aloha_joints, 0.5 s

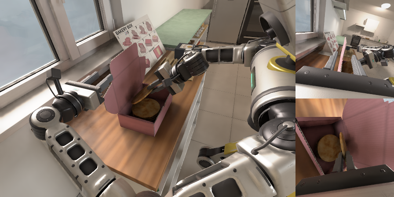R joints 74 12 -72 122 30 -114 173, 435 6 142, 77 3 -64, 64 2 77, 10. L joints 63 43 -40 72 144 -74 113, 533 157 262, 4 -100 0, -100 -4 1, 43. Torso joints 281. Base. Camera 199 489 525, 37 -69 -63, -90 -43 -5
[1.103, 0.754, -0.694, 1.263, 2.513, -1.298, 1.974, 0.39, 1.290, 0.211, -1.262, 2.138, 0.519, -1.986, 3.020, 0.09, 0.281, 0.000, 0.000, 0.000]

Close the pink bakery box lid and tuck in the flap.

[1.087, 0.675, -0.690, 1.327, 2.438, -1.200, 2.017, 0.03, 1.213, 0.230, -1.286, 2.097, 0.468, -1.919, 2.998, 0.34, 0.282, 0.000, 0.000, 0.000]
